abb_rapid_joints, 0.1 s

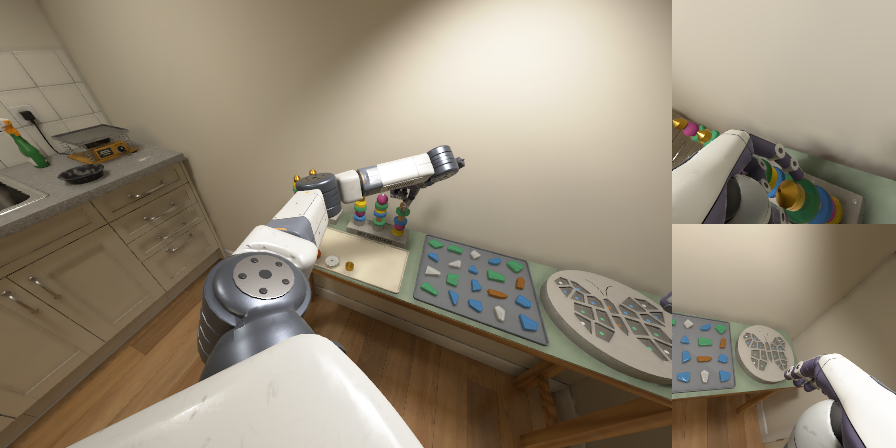R joints 117 15 -78 101 -98 101 -96, 477 31 424, 0 0 -100, 100 0 0, 96, tips 15 -12 123, 21 106 124, 4 106 125, -13 107 122, -28 104 102. L joints 67 56 -58 76 38 -105 97, 590 534 166, 0 -1 -100, -2 -100 1, 7, tips -2 -31 124, 33 -61 126, 7 -45 69, -10 -42 62, -22 -40 56. Torso joints 688. Base. Head 63 40. Camera 89 76 609, 35 68 -64, 89 -46 0
T_ROB_R: MoveAbsJ [116.5,15.2,-77.8,101.1,-98.2,101.1,-95.9], vmax, fine, tool0;
T_ROB_R: g_MoveTo 96.0;
T_ROB_R: Set_thumb [14.9,-12.0,123.1];
T_ROB_R: Set_index [21.1,105.6,124.2];
T_ROB_R: Set_middle [3.9,106.3,125.3];
T_ROB_R: Set_ring [-12.5,106.7,121.6];
T_ROB_R: Set_little [-28.1,104.4,102.2];
T_ROB_L: MoveAbsJ [67.0,56.0,-58.2,76.3,37.7,-105.5,96.6], vmax, fine, tool0;
T_ROB_L: g_MoveTo 7.4;
T_ROB_L: Set_thumb [-2.4,-30.6,124.4];
T_ROB_L: Set_index [32.6,-61.0,125.7];
T_ROB_L: Set_middle [6.9,-45.1,68.9];
T_ROB_L: Set_ring [-9.7,-42.2,62.0];
T_ROB_L: Set_little [-21.7,-40.2,56.5];
Set_torso [687.5];
Set_base [0.0,0.0,0.0];
Set_head [62.7,39.8];

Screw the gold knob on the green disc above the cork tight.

T_ROB_L: MoveAbsJ [67.0,56.0,-58.2,76.3,37.7,-105.4,96.6], vmax, fine, tool0;
T_ROB_L: g_MoveTo 18.6;
T_ROB_L: Set_thumb [9.9,-22.5,124.4];
T_ROB_L: Set_index [19.7,-68.6,125.7];
T_ROB_L: Set_middle [6.8,-45.1,68.3];
T_ROB_L: Set_little [-21.4,-40.2,56.6];
Set_base [-0.1,-0.2,0.0];
Set_head [62.6,39.7];
